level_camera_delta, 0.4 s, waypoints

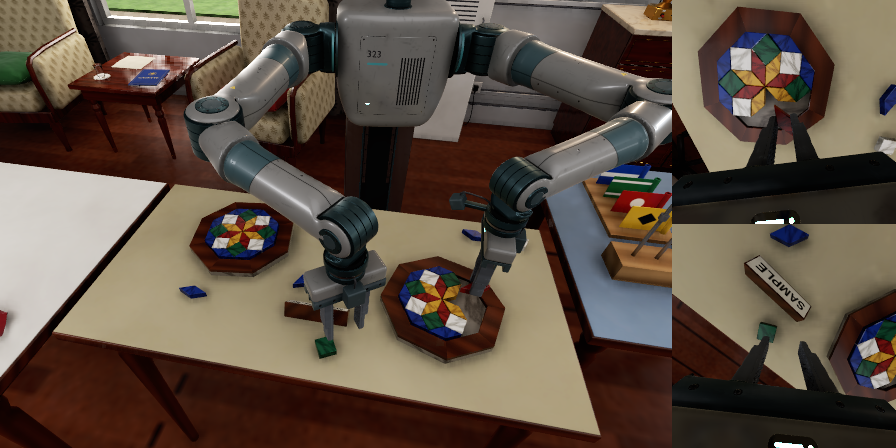R 19 627 389, 1 100 0, 92 -1 39, 51. L 297 624 487, 0 100 0, 28 0 96, 23. Base. Camera 695, 0 68 73, 100 -1 0

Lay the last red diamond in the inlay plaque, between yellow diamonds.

R464511491500513501500 L474509487500527500477 B500500500
